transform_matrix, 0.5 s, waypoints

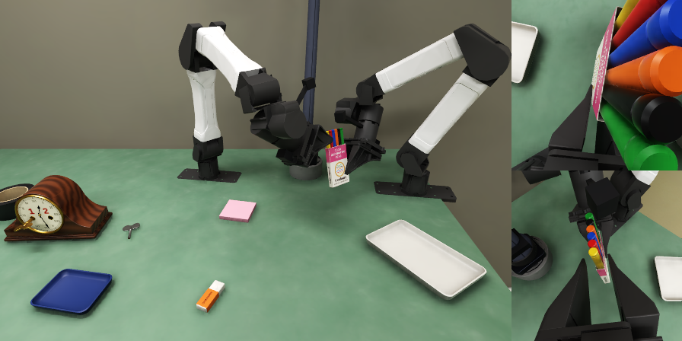R 146 56 175, -49 64 -59, 62 73 28, 28. L 125 111 83, 59 -19 -79, -62 -73 -29, 11. Camera 871 71 464, -86 -23 -46, -23 97 -5
right matrix: -0.617 0.617 -0.489 0.146 0.226 0.734 0.641 0.056 0.754 0.284 -0.592 0.175; gripper: 0.028
left matrix: 0.517 -0.620 0.590 0.125 -0.659 -0.729 -0.188 0.111 0.546 -0.292 -0.785 0.083; gripper: 0.011

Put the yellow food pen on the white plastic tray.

right matrix: -0.617 0.617 -0.488 0.146 0.226 0.733 0.641 0.056 0.754 0.285 -0.592 0.175; gripper: 0.006
left matrix: 0.517 -0.620 0.590 0.125 -0.659 -0.728 -0.187 0.111 0.546 -0.292 -0.785 0.082; gripper: 0.009
